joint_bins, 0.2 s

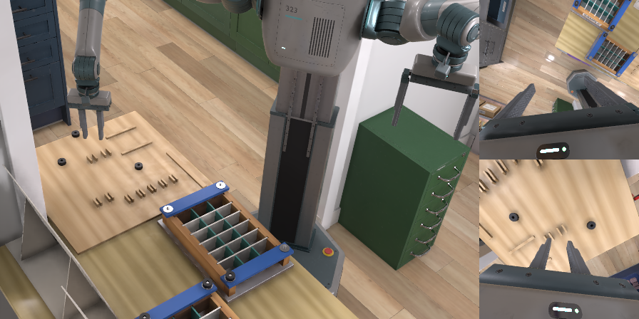R joints 51 94 -91 107 80 -51 2, 332 -626 962, 0 1 -100, 24 -97 -1, 40. L joints 138 48 -120 91 -60 97 -143, 576 357 1454, 0 0 -100, 0 -100 0, 128. Torso joints 924. Base. Camera 1837 224 2320, -74 -17 -65, -28 96 7

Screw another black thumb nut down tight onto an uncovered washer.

127 134 114 105 154 144 75 81 128 128 128 127 128 128 128 255 127 128 128 128
